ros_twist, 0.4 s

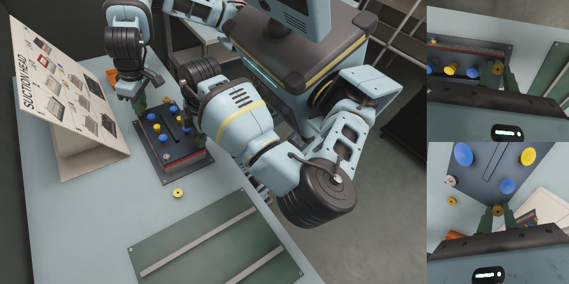R 540 -95 89, 0 0 -100, 69 73 0, 23. L 439 94 89, 0 1 -100, 9 100 1, 23. Base. Camera 627 440 589, -34 -50 -79, -86 50 6

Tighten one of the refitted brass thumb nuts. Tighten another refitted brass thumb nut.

right_twist: {linear: {x: 0.000, y: 0.000, z: 0.000}, angular: {x: 0.01, y: 0.00, z: -1.92}}
right_gripper: {position: 0.019}
left_twist: {linear: {x: 0.000, y: 0.000, z: 0.000}, angular: {x: 0.01, y: 0.02, z: -1.92}}
left_gripper: {position: 0.017}
cmd_vel: {linear: {x: 0.000, y: 0.000}, angular: {z: 0.000}}
